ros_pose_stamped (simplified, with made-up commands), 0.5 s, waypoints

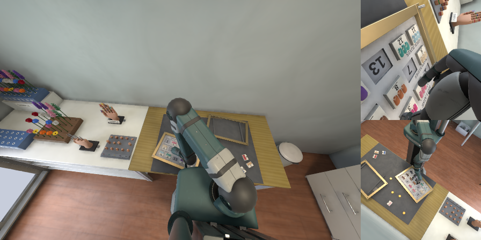R 338 229 65, 46 -15 -87, 26 97 -3, 32, tips 15 14 124, 15 80 125, 7 43 74. Base. Camera 11 182 967, 56 6 -83, 11 -99 0
pose: {position: {x: 0.3384, y: 0.2290, z: 0.0645}, orientation: {x: 0.122, y: 0.960, z: -0.047, w: 0.246}}
gripper: {position: 0.0325}
thumb: {thumb_x: 0.0146, thumb_y: 0.0140, thumb_z: 0.1242}
index: {index_x: 0.0151, index_y: 0.0795, index_z: 0.1254}
middle: {middle_x: 0.0067, middle_y: 0.0434, middle_z: 0.0736}
base: {forward: 0.0000, left: 0.0000, turn_left: 0.000}

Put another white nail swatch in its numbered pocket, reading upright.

pose: {position: {x: 0.4363, y: 0.0630, z: 0.0786}, orientation: {x: 0.012, y: 0.950, z: -0.293, w: 0.110}}
gripper: {position: 0.0330}
thumb: {thumb_x: 0.0147, thumb_y: 0.0135, thumb_z: 0.1242}
index: {index_x: 0.0153, index_y: 0.0789, index_z: 0.1253}
middle: {middle_x: 0.0067, middle_y: 0.0434, middle_z: 0.0737}
base: {forward: -0.0001, left: 0.0000, turn_left: 0.000}
